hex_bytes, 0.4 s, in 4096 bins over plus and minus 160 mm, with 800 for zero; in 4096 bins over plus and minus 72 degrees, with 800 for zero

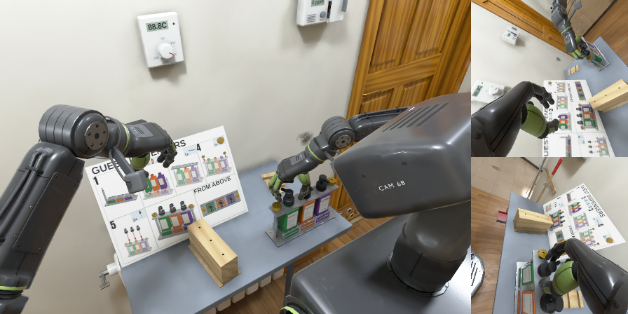R 131 567 603, 0 100 -1, -100 0 4, 43, tips 15 18 124, 23 76 126, 7 76 125, -10 39 64, -22 40 58. L -182 356 477, -21 90 37, -68 14 -72, 31, tips 15 -24 124, 24 -70 125, 6 -70 125, -10 -40 66, -21 -39 60. Base. Camera 1625, -2 58 82, 100 4 0

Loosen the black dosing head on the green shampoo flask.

8117FD812810807BC48BB8008008008008008008008008008018078128037ED815800800800800800800ABE800800800800800800800800800800800800800800800800800800
